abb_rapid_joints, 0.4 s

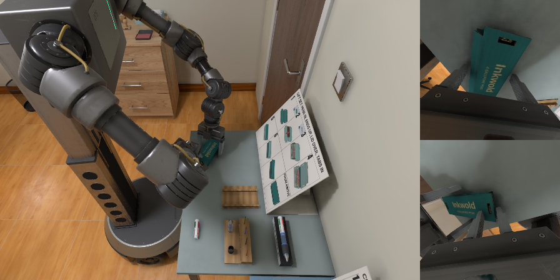R joints 52 32 -121 104 -4 -39 -20, 356 -105 34, 28 42 -87, -48 -72 -50, 28. L joints 51 0 -92 61 -59 -19 18, 414 -38 21, -11 -24 -97, 83 -55 4, 93. Torso joints 938. Camera 374 -772 923, 4 66 -75, 99 -10 -3
T_ROB_R: MoveAbsJ [51.5,32.0,-120.9,104.4,-3.5,-39.2,-19.9], vmax, fine, tool0;
T_ROB_R: g_MoveTo 28.3;
T_ROB_L: MoveAbsJ [50.6,0.2,-92.3,61.1,-58.8,-19.2,17.6], vmax, fine, tool0;
T_ROB_L: g_MoveTo 93.4;
Set_torso [938.3];

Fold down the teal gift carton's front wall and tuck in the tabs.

T_ROB_R: MoveAbsJ [51.5,32.0,-120.9,104.3,-3.5,-39.1,-19.9], vmax, fine, tool0;
T_ROB_L: MoveAbsJ [50.2,1.8,-92.8,64.5,-56.8,-21.1,16.7], vmax, fine, tool0;
T_ROB_L: g_MoveTo 96.4;
